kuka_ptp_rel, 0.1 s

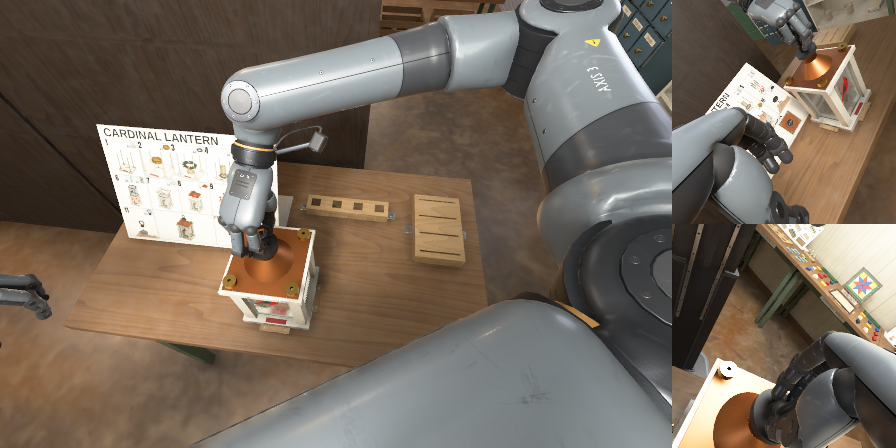R joints 79 54 -80 112 125 -66 -73, 410 -17 1129, -2 1 -100, -73 69 2, 18, tips 17 30 123, 25 61 124, 6 68 123, -13 40 61. L joints 94 124 -122 120 -47 46 104, 385 328 1168, -1 1 -100, -50 87 1, 45, tips 17 -16 123, 26 -77 125, 6 -77 125, -13 -40 66. Torso joints 852. Base. Head -23 57. Camera 114 -28 1593, 50 -21 -84, -39 -92 0

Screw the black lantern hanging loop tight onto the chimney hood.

R: PTP_REL {A1 -0.14, A2 -0.88, A3 0.43, A4 -1.10, A5 0.56, A6 -1.76, A7 -1.91}
R: GRIP(27.5)
R: SET_thumb({thumb_x 0.0, thumb_y -7.7, thumb_z 1.0})
R: SET_index({index_x 1.2, index_y 7.9, index_z 0.2})
R: SET_middle({middle_x 0.0, middle_y 4.6, middle_z 0.8})
R: SET_ring({ring_x 0.0, ring_y 0.0, ring_z 2.3})
L: PTP_REL {A1 -0.01, A2 0.06, A3 0.06, A4 0.12, A5 -0.11, A6 -0.01, A7 0.13}
